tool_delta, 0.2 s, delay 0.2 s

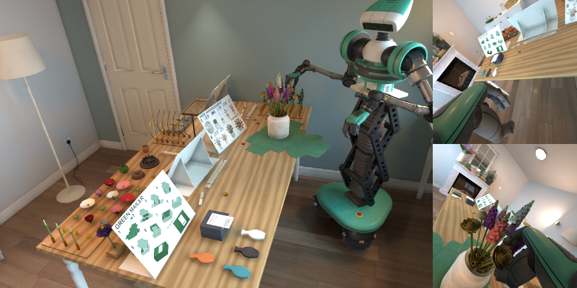R 454 834 2153, -35 89 -30, -70 -46 -54, 36, tips 15 21 124, 24 72 125, 7 71 125, -10 43 56, -22 42 50. L 618 827 1429, 0 100 0, 95 0 32, 28, tips 15 -25 124, 24 -68 126, 6 -69 125, -10 -40 66, -21 -39 60. Base. Camera 1152, -4 50 87, 100 9 0

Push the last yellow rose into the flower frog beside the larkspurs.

R500501510501500500485t502518496i498488497m500492497r500500500l501500500 L500500500500500500500t500500500i500500500m500500500r500499500l500500500
